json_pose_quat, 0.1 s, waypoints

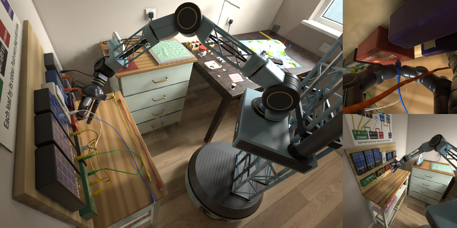R 870 366 861, -3 86 -51, 49 -43 -76, 4, tips 0 -17 159, 30 94 177, 0 10 161, -30 94 177. Base. Camera 335 703 1519, 18 -64 -75, -92 -37 10
{"arm": {"position": [0.870, 0.366, 0.861], "rotation": [0.483, -0.838, -0.226, -0.112], "gripper": 0.004, "thumb": [0.000, -0.017, 0.159], "index": [0.030, 0.094, 0.177], "middle": [0.000, 0.010, 0.161], "ring": [-0.030, 0.094, 0.177]}, "base": [0.000, 0.000, 0.000]}

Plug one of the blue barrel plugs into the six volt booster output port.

{"arm": {"position": [0.872, 0.367, 0.861], "rotation": [0.483, -0.839, -0.225, -0.113], "gripper": 0.001, "thumb": [0.000, -0.003, 0.150], "index": [0.030, 0.095, 0.176], "middle": [0.000, -0.011, 0.147]}}
